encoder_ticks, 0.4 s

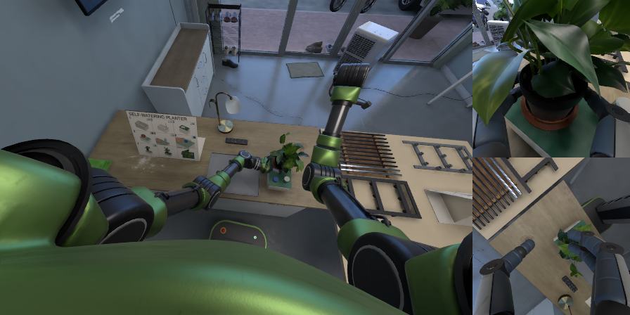R joints 4 37 94 155 104 7, 630 -329 408, -25 -16 -96, -86 49 14, 52, tips 0 -35 145, 12 34 147, -12 34 147. L joints -22 19 44 86 -73 -16, 555 -167 123, 52 -81 -25, -84 -54 0, 78, tips 0 49 145, 12 -47 146, -12 -44 146. Torso joints 719. Base. Head 11 62. Camera 99 11 955, 46 9 -88, 19 -98 0
2092,2474,3116,3810,3230,2127,52,0,-35,145,12,34,147,-12,34,147,1799,2268,2546,3024,1218,1871,78,0,49,145,12,-47,146,-12,-44,146,719,0,0,2048,2175,2753

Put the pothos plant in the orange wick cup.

2092,2474,3115,3810,3230,2127,52,0,-35,146,12,34,147,-12,34,147,1799,2276,2522,3028,1219,1856,80,0,51,145,12,-48,146,-12,-46,146,719,0,0,2048,2175,2753
